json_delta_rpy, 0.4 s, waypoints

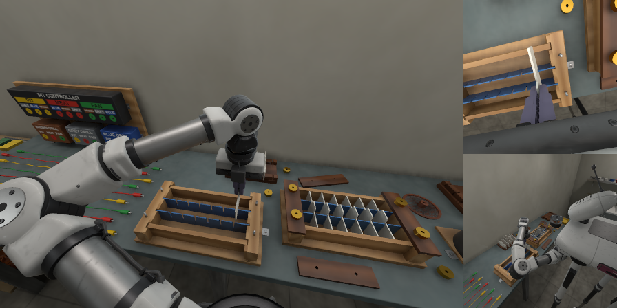R 567 55 1031, 1 0 -100, 2 -100 0, 2. Base. Camera 254 16 1410, 77 15 -63, 19 -98 0

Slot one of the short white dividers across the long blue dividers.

{"arm": {"position": {"x": -17.8, "y": 7.3, "z": -1.3}, "rotation": {"roll": -0.1, "pitch": 0.3, "yaw": 0.0}, "grip": 0.00}, "base": {"forward": 0.1, "left": -0.2, "turn_left": 0.0}}
